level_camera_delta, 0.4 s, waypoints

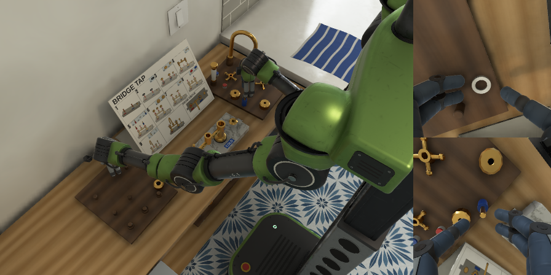R 159 1153 1024, 0 100 0, 16 0 -99, 35, tips 0 -27 145, 12 26 147, -12 26 146. L -364 1237 715, -2 100 4, -43 -4 90, 46, tips 0 32 132, 12 -30 132, -12 -31 133. Base. Camera 1262, 0 83 56, 100 0 0

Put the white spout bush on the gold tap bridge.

R500500500500500500501t500500500i500501500m500500500 L500514500500500500497t500498498i500502498m500501498 B500500500
